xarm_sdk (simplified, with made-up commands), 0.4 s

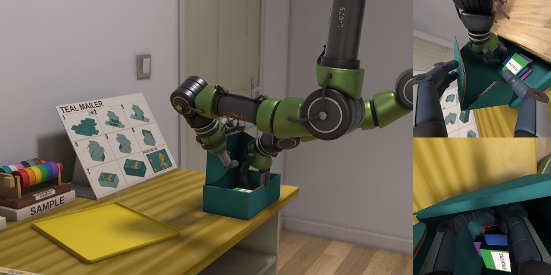R 542 74 21, 27 -1 -96, -93 -25 -26, 4, tips 0 -11 146, 12 11 147, -12 9 146. L 475 197 182, 45 -79 -41, -51 15 -85, 79, tips 0 46 146, 12 -49 146, -12 -51 146. Base. Camera -614 987 478, 82 -54 -20, -55 -84 1
right.set_servo_cartesian([542.4, 74.0, 21.0, -165.1, -4.5, -76.0])
right.set_gripper_position(25)
right.move_thumb(0.0, -11.0, 145.5)
right.move_index(11.5, 10.7, 146.9)
right.move_middle(-11.5, 8.9, 145.7)
left.set_servo_cartesian([474.6, 197.0, 182.0, -115.9, -19.4, -141.1])
left.set_gripper_position(534)
left.move_thumb(0.0, 46.1, 145.6)
left.move_index(11.5, -49.0, 145.9)
left.move_middle(-11.5, -51.2, 146.0)
base.move(0.0, 0.0, 0.0)

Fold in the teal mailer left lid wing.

right.set_servo_cartesian([538.6, 71.0, 6.0, -165.8, -4.9, -76.0])
right.set_gripper_position(156)
right.move_thumb(0.0, -11.6, 145.6)
right.move_index(11.5, 15.8, 149.8)
right.move_middle(-11.5, 41.9, 152.7)
left.set_servo_cartesian([474.2, 224.6, 176.8, -124.3, -8.3, -148.7])
left.set_gripper_position(575)
left.move_thumb(0.0, 51.6, 145.5)
left.move_index(11.5, -52.0, 146.9)
left.move_middle(-11.5, -53.8, 146.0)
